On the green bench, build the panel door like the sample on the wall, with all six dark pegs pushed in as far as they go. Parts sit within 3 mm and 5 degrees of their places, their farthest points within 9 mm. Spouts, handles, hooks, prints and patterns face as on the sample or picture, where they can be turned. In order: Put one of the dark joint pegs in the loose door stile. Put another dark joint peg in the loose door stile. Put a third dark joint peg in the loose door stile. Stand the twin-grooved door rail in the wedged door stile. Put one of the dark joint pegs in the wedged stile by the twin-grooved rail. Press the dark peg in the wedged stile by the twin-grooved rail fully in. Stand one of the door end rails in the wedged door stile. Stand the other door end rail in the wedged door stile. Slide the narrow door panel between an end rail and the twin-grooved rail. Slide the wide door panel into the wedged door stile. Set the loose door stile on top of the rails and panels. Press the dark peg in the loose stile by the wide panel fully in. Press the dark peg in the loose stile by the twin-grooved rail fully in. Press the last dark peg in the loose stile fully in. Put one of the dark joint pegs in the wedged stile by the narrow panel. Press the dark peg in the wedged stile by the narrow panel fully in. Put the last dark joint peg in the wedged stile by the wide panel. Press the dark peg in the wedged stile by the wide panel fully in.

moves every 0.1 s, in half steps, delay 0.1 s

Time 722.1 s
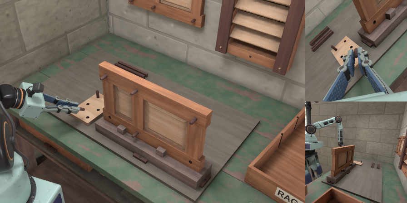C539 R437694477574548547541523412009e398575433

R516506465511482469500
R520506464511480469500
R527508466510480470500
R534512466510480470500
R543516467508478471500e470606510
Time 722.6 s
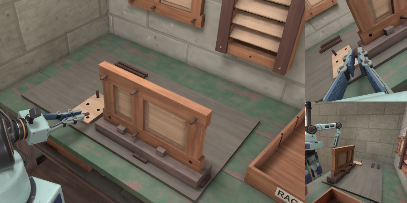C539 R443697467573521565563516424009e384596435

R548516471506478472500e482608509
R552518473505480474500
R550518477503482475500
R539514485502486483500
R525510490500492490500
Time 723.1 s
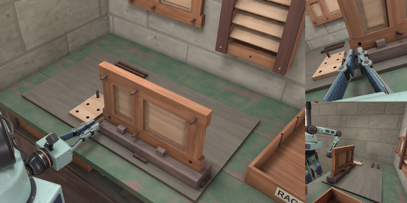C539 R455701461563502577577503437009e381620436

R514506495
hold
R502500499500500500500
hold
R500500500
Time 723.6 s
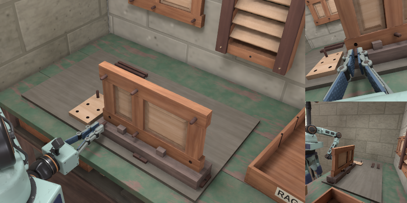C539 R458702460561500579579501439009e382627436

hold
R501498502
R502496503
R508492507
R509490508
R510492510
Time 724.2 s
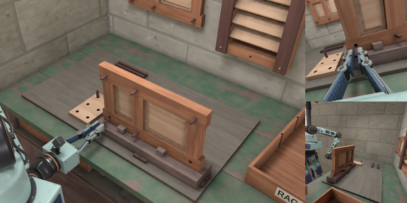C539 R459701461561500579579501439009e382626436

R510494513502500499500
R510498513
R507500510
R506500508
R505500506
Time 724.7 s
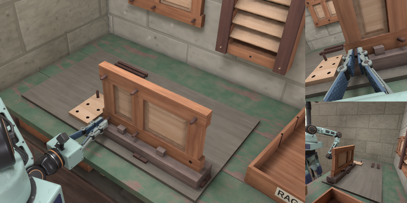C539 R461700464561500579579501439009e383625437

hold
hold
R501500502
R502500499500500500513
hold
hold
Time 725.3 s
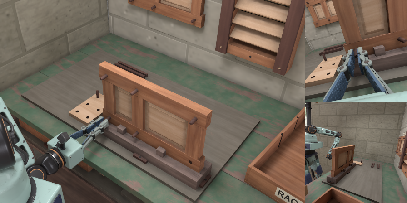C539 R461700464561500579579501439012e383625437

R500500500
R499500498
R494500492
R488500484
R480498477498502501500
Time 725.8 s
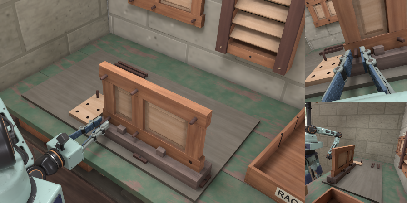C539 R460700462561500579579501439022e383625437

R473496475500506503500
R473490485498512504500
R478488497496520508500
R486482511496528511500
R490480523494532512500
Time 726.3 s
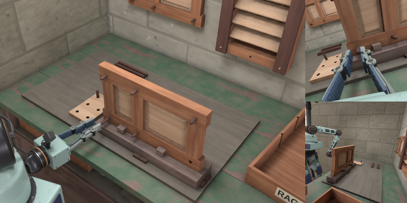C539 R454697460572506569569503428022e382612437

R492480526494534515500
R491480525495532516540
R491482522495532516540
R493484520495534514540
R493486520495532514540e544452501
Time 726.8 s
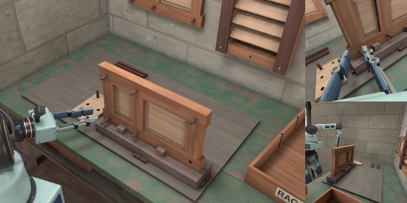C539 R452692466587519545545507411039e389593437

R492486519497532515540
R495488516497532515529
R495490514497532515500
R495492514499534516500
R497492512499534516500
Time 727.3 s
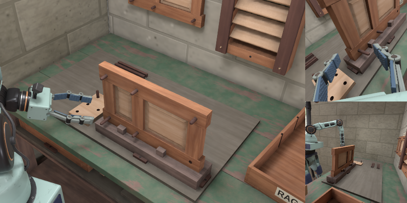C539 R450688470593533516514508401088e400583437

R500494513498534514500
R500496513498532514500
R501498512498532514500
R504500512500534513500
R507502512500534513500
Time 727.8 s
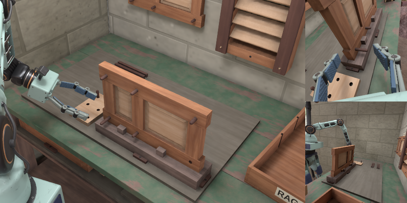C539 R450687474588546486481506402088e409582439

R510504513501534512500
R514506515501534512500
R515508516500534510500
R517508515500530510500
R515506513500526507500
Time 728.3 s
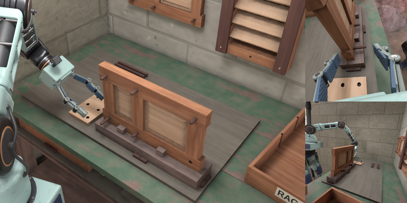C539 R454689478571556457447502415088e421593444

R511504511501520504500
R508504507500512503500
R504504502501504502500
hold
hold
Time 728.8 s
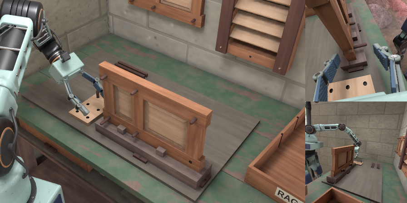C539 R455690480564558450438500421088e424598445

hold
R505504496
R511510491
R523520485
R531526478
R533530474
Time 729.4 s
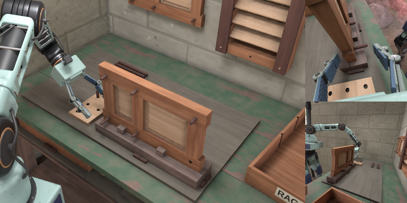C539 R459693477565558450439501421088e426597445

R530526477500500500490
R523518485
R514512492500500500460
R508504501498500501460
R507498510498500501460e511508501
